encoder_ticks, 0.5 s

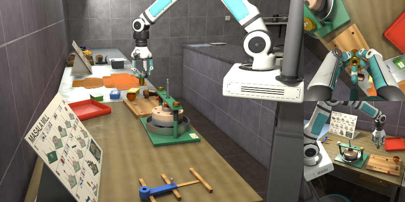R joints 3 29 99 0 51 43, 613 -30 1060, 1 0 -100, 69 -72 1, 22, tips 0 -18 146, 18 -6 146, 12 16 145, -11 16 146, -17 -5 146. Torso joints 777. Base. Camera 12 1288 1375, 37 -88 -30, -93 -38 -1
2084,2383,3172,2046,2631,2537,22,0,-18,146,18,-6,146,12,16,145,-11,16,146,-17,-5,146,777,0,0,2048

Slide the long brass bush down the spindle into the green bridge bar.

2000,2200,3316,2047,2673,2621,7,0,1,134,-9,3,128,-4,-5,128,5,-7,128,11,3,127,777,0,0,2048
